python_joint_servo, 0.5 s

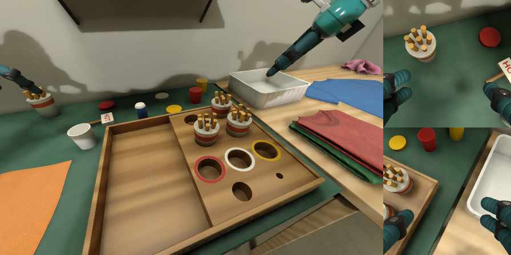R joints 53 99 -60 115 -87 39 -89, 460 -370 168, 46 26 -85, 50 -87 0, 79, tips 0 -49 146, 12 48 147, -12 48 147. L joints 63 59 -52 83 -110 62 -73, 623 271 135, 46 -17 -87, -33 -94 1, 85, tips 0 52 145, 12 -51 146, -12 -50 147. Torso joints 485. Base. Head -20 40. Camera 188 -29 271, 72 -26 -64, -34 -94 0
right.servo_j([0.931, 1.728, -1.049, 2.002, -1.516, 0.678, -1.545])
right.gripper.move(0.079)
right.move_thumb(0.000, -0.049, 0.146)
right.move_index(0.012, 0.048, 0.147)
right.move_middle(-0.012, 0.048, 0.147)
left.servo_j([1.106, 1.024, -0.904, 1.456, -1.923, 1.087, -1.270])
left.gripper.move(0.085)
left.move_thumb(0.000, 0.052, 0.145)
left.move_index(0.012, -0.051, 0.146)
left.move_middle(-0.012, -0.050, 0.147)
torso.move(0.485)
base.move(0.000, 0.000, 0.000)
head.move(-0.350, 0.700)

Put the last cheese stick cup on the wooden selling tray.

right.servo_j([0.931, 1.729, -1.049, 2.003, -1.515, 0.677, -1.545])
right.gripper.move(0.080)
right.move_thumb(0.000, -0.048, 0.146)
right.move_index(0.012, 0.047, 0.147)
right.move_middle(-0.012, 0.047, 0.147)
left.servo_j([1.191, 0.873, -0.923, 1.073, -1.906, 1.036, -1.429])
left.gripper.move(0.086)
left.move_middle(-0.012, -0.051, 0.147)
